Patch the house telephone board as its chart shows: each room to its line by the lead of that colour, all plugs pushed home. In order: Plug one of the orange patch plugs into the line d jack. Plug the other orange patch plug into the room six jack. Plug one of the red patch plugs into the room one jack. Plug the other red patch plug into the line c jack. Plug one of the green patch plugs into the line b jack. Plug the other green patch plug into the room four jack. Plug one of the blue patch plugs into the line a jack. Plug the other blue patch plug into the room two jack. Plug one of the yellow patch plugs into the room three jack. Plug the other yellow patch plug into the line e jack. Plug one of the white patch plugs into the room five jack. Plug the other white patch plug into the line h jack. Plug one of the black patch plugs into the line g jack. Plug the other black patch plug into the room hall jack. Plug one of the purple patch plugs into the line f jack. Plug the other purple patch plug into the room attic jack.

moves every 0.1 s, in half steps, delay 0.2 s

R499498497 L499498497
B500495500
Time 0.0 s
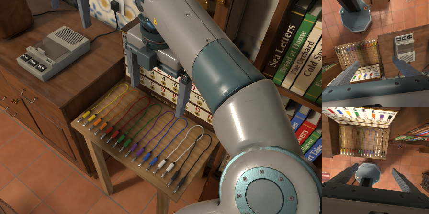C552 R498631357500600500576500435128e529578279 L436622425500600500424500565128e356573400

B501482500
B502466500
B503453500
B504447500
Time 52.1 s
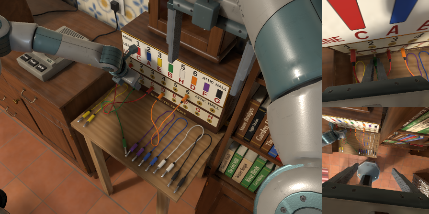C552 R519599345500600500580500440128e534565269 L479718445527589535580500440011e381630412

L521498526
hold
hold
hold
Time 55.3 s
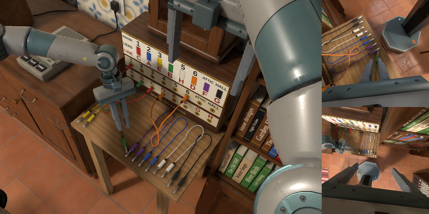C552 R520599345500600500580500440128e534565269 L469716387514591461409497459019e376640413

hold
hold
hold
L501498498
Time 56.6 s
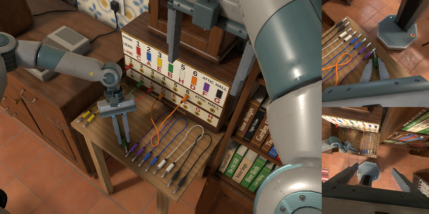C552 R520599346500600500580500440128e534565269 L469731384513589457405500470019e378648413

hold
L501500498500500500481
hold
hold
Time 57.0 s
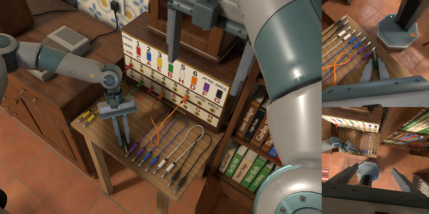C552 R519599345500600500580500440128e534565269 L469732384513589457405500470019e378649413

hold
hold
hold
L494476492e498486499
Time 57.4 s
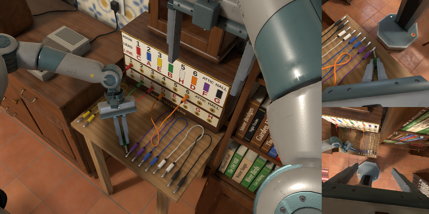C552 R519599345500600500580500440128e534565269 L469732384513589457404500470011e378649413

L489452484501494503500e488470498
L472428459506476508500e464448494
L457414439512454515500e453430489
L459392440516432520500
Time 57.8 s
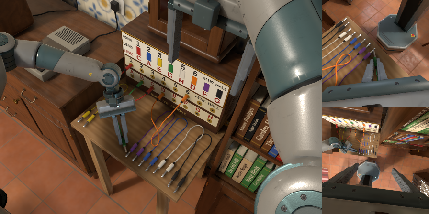C552 R520599346500600500580500440128e534565269 L467726382514590458406499467011e375645413

L472372457518416523500
L494358487518404523500
L513358513518396521500e507390479
L538376544518390515500e526394479
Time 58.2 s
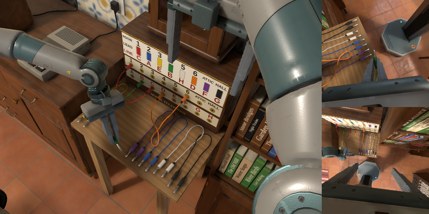C552 R519599345500600500580500440128e534565269 L462711375518594472424495436011e369634411

L557398570519386506500e540404480
L573428592517386499500e552424484
L581450605517386493500e561440487
L588472616515386486500e568458491
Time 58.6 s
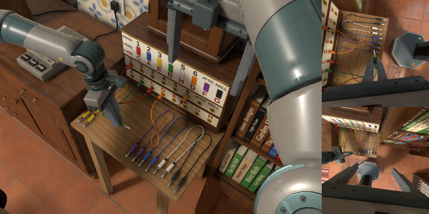C552 R520599345500600500580500440128e534565269 L468691382521598493475499403011e371617407

L590488623517388480500e576472494
L590514623515392473500e578492501
L586538621515400469500e580514506
L574560607512416470500e574532512
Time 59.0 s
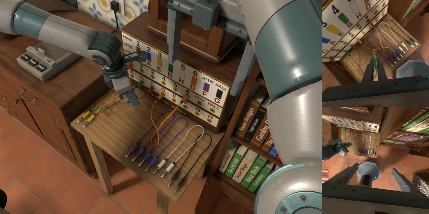C552 R520599345500600500580500440128e534565269 L482687401524596516538506408011e382608405

L563568589511434474500e567544514
L547562566506458481500e553542511
L534548545
L519530525
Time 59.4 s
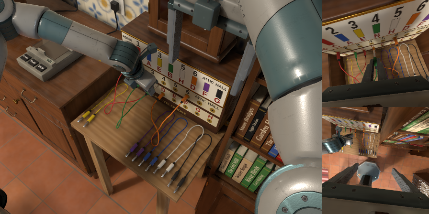C552 R520599346500600500580500440128e534565269 L495697420526590534578501437011e396613407

hold
hold
L501500498
hold
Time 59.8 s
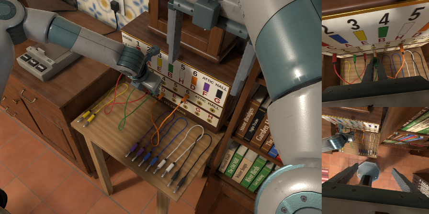C552 R520599345500600500580500440128e534565269 L497701423527589536580500440011e398615408

hold
L503498503
L508498507
L513498513
L516498516
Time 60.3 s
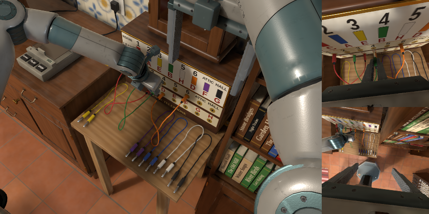C552 R520599345500600500580500440128e534565269 L498701424527589536580500440011e398616408

L518498521
L521498526
L526498530503500499500
L525498532
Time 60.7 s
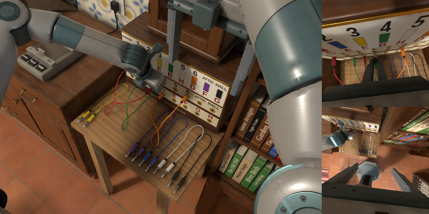C552 R519599345500600500580500440128e534565269 L500702427527590535580500440011e400616408

L524498529
L525498532
hold
hold
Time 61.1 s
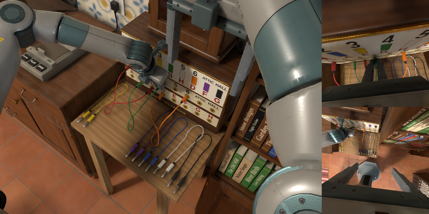C552 R519599345500600500580500440128e534565269 L503702431526590535580500440011e404618408

hold
hold
L506498506
L500498500504502495510
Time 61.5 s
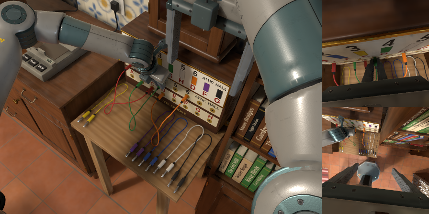C552 R519599345500600500580500440128e534565269 L503702431526590535580500440011e404618408

L499498497503502497508
hold
L494494492503500499500
L494488492
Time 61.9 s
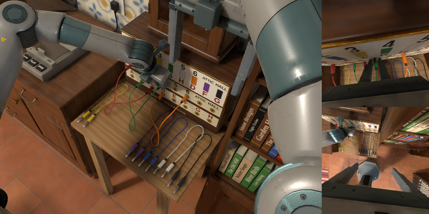C552 R520599346500600499580500440128e534565269 L504702432527590536580500439019e403618408

L489474482e495484496
L484458467499504502500e488470492
L475452441499524515500
L470456418501550530500
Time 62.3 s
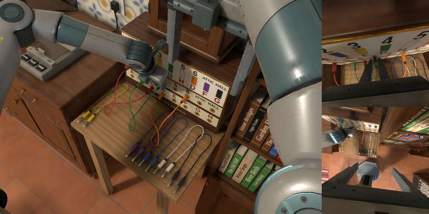C552 R520599345500600500580500440128e534565269 L502699429527589536580500439019e402616408

L470476408501578542500
L474494407499596548500
L479512413494606549500e527498496
L479520417491610546500e532506498
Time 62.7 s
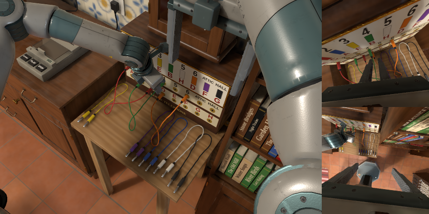C552 R519599345500600500580500440128e534565269 L498694418523593530559511420019e400611406

L482524422488612542500
L483524425485612537500
L485526425482614534500
L484526427480614529500
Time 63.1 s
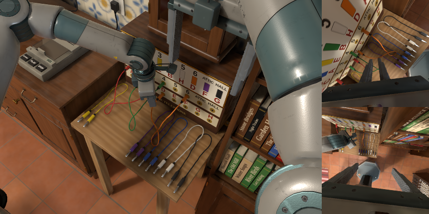C552 R520599345500600500580500440128e534565269 L495698404510599513489514402019e405612406

L485526430475616523500
L487526430472616520500e536546506
L487526430468616515500e540550505
L489526431465614511500e541552503
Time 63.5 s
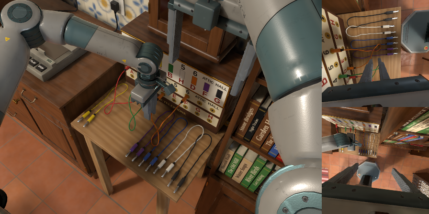C552 R520599345500600500580500440128e534565269 L493702394500600499437499422019e409617406

L491528432462614506500e543562504
L493532432460612501500e546570503
L496540431455612496500e546574501
L496546435454608493500e547584499
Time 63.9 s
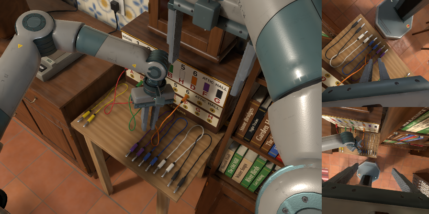C552 R520599345500600500580500440128e534565269 L491706383488598484404484478019e415625407

L498554442454598491500e546586496
L497558453457586490500e540584494
L498556468467562491500
L498548480479540493500
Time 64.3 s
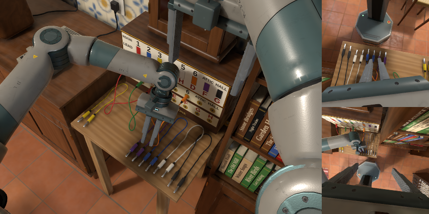C552 R520599345500600500580500440128e534565268 L491715372476592468411492544019e424640407

L499530489489520494500
L497516495
hold
hold
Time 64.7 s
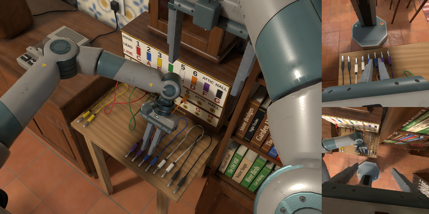C552 R520599345500600500580500440128e534566269 L491722370473589464420500560019e426646407

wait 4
L498498499
hold
hold
L498520499
L498538499
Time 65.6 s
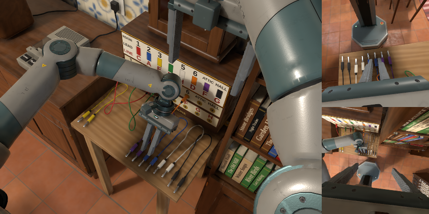C552 R520599345500600500580500440128e534566269 L490722370473589464420500560019e426647407

L498552499
L500546500
L498536499
L501524498
